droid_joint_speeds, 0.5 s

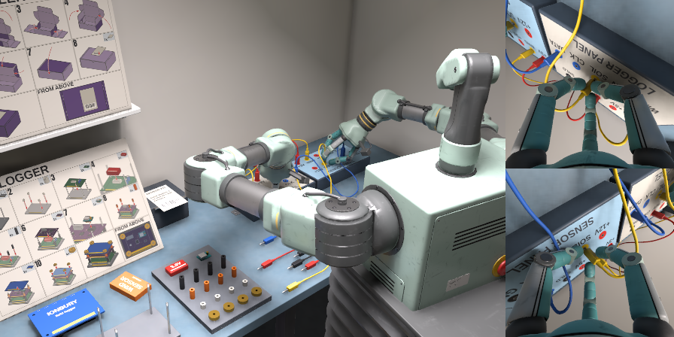R joints 78 33 -81 53 130 -66 -29, 711 -199 71, 33 57 -75, 45 61 66, 22, tips 0 -20 147, 16 10 146, -16 9 147. L joints 83 22 -95 89 69 -63 70, 660 14 72, 58 -29 -76, -68 35 -65, 12, tips 0 11 144, 15 -7 145, -14 -7 145. Torso joints 368. Base. Camera -603 701 910, 78 -38 -49, -44 -90 0

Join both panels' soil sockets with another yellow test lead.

[0.06, 0.01, 0.00, 0.04, 0.00, -0.05, 0.07, 0.85, 0.000, 0.000, 0.000, -0.001, -0.003, 0.001, 0.003, -0.001, 0.001, 0.06, 0.01, 0.01, 0.02, 0.07, -0.04, 0.00, 0.86, 0.000, 0.012, 0.004, 0.000, -0.002, 0.002, -0.002, -0.005, 0.002, 0.000, 0.000, 0.000, 0.000]
